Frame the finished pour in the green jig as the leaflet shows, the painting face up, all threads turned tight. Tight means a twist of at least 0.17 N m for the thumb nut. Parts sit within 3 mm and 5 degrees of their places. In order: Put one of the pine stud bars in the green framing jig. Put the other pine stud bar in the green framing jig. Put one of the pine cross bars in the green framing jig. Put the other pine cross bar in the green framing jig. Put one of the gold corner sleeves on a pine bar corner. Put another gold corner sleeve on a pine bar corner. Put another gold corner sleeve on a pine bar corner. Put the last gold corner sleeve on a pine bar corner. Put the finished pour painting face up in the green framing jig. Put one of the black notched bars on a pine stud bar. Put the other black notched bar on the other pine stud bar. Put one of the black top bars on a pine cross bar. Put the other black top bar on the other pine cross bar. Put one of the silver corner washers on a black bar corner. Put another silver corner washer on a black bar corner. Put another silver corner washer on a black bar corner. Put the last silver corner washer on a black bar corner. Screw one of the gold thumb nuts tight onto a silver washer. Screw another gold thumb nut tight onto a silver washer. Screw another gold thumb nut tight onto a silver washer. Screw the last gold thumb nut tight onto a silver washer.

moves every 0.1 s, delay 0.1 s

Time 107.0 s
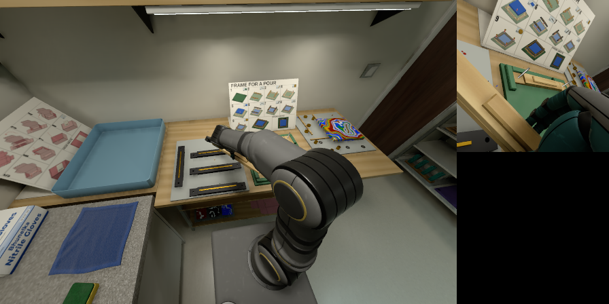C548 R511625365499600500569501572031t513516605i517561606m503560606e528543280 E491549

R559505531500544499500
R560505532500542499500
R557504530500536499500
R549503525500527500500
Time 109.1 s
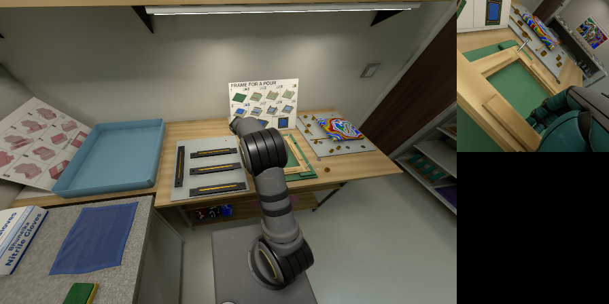C548 R538641385504600503599496516031t513516605i517561606m503560606e517557308 E491549

R501518500
R501523500
R501525500
R501522500
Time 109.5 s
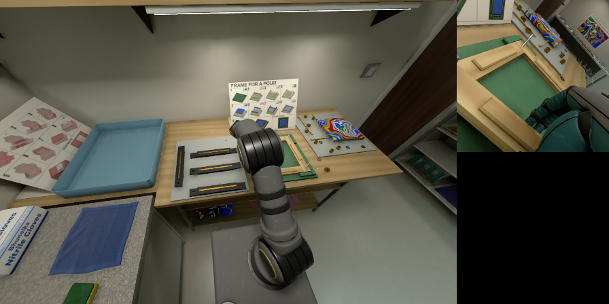C548 R538647385504600503599496516031t512516605i517561606m503560606e516559311 E491549

R500518500
R500513500
R500509500
Rt499502499i502499498
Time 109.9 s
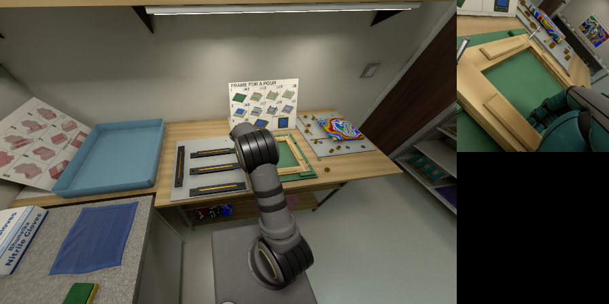C548 R538652385504600503599495516031t512517605i517561606m503560606e515561312 E491549

Rt499503499i502498498
Rt499505499i503497497
Rt500508499i501496499
R500501500t500510499i500496500
Rt501512499i498496502
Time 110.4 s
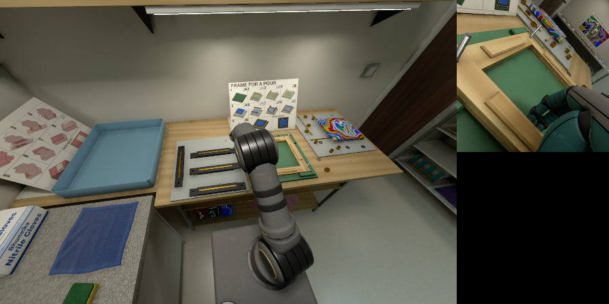C548 R538653385504600503599496516032t512515604i520560604m503559606e515562313 E491549

Rt500506500i499498501m500497500
Rt500499500i501500499m500499500
Rt500498500i501501498m500501500
Rt500498499i501502498m500501499
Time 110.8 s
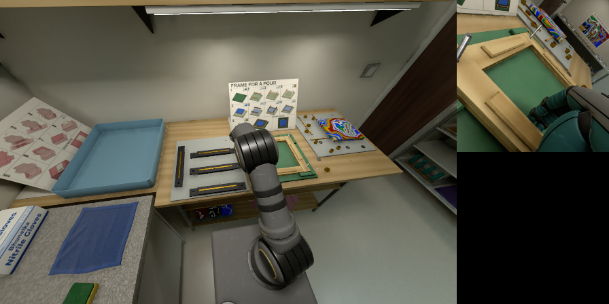C548 R538653385504600503599496516032t512515605i519561605m503560607e515561313 E491549

Rt500498499i500503499m500502499
Rt500497500i500503500m500503500
Rt500496500m500504500
Rt500499500i499502501m500506500
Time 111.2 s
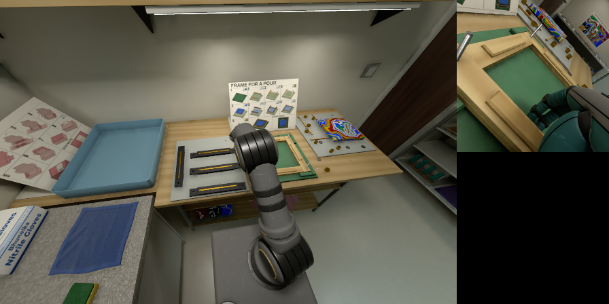C548 R538653385504600503599496516037t512513604i520563604m503562606e515562313 E491549

Rt501500500i499502501
hold
Rm501500499
R501500500i499501500
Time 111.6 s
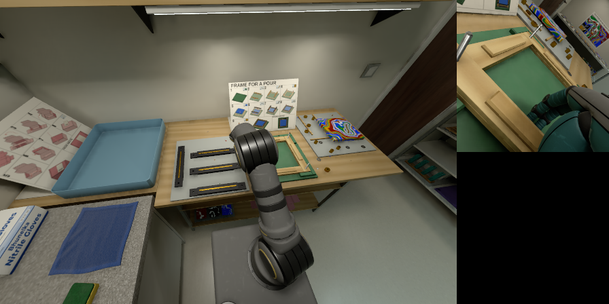C548 R538653385504600503599496516043t513511604i518567605m504567605e515562313 E491549

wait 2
R501497500498502502500
R500495499497503504500
hold
R499497500
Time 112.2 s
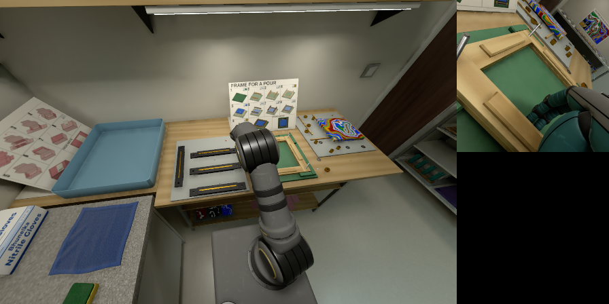C548 R538652384502600501599498514043t513511604i518567605m504567605e516561313 E491549

hold
R500499500500500501500
hold
hold
